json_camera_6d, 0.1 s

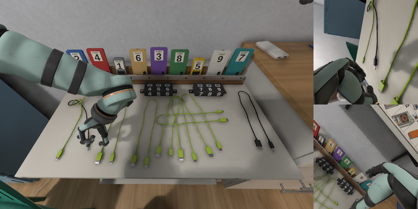R 189 -175 191, 0 64 77, 0 -77 64, 81, tips 13 -10 103, 18 89 104, 3 90 105. L -188 127 393, 0 94 34, 100 3 -9, 14, tips 14 -20 90, 14 -58 91, 6 -36 62. Base. Head 0 33. Camera 433, 0 -63 -77
{"right": {"position": [0.189, -0.175, 0.191], "rotation": [-1.000, 0.001, -0.001, -0.001, -0.772, 0.635], "gripper": 0.081, "thumb": [0.013, -0.010, 0.103], "index": [0.018, 0.089, 0.104], "middle": [0.003, 0.090, 0.105]}, "left": {"position": [-0.188, 0.127, 0.393], "rotation": [0.099, -0.335, 0.937, 0.995, 0.032, -0.094], "gripper": 0.014, "thumb": [0.014, -0.020, 0.090], "index": [0.014, -0.058, 0.091], "middle": [0.006, -0.036, 0.062]}, "base": [0.000, 0.000, 0.000], "head": [-0.001, 0.575]}

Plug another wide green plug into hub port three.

{"right": {"position": [0.189, -0.175, 0.191], "rotation": [-1.000, 0.002, 0.000, -0.001, -0.772, 0.636], "gripper": 0.081, "thumb": [0.013, -0.010, 0.103], "index": [0.018, 0.089, 0.104], "middle": [0.003, 0.090, 0.105]}, "left": {"position": [-0.187, 0.145, 0.394], "rotation": [0.103, -0.301, 0.948, 0.995, 0.024, -0.101], "gripper": 0.015, "thumb": [0.014, -0.020, 0.090], "index": [0.014, -0.058, 0.091], "middle": [0.006, -0.036, 0.062]}, "base": [0.000, 0.000, 0.000], "head": [-0.001, 0.575]}
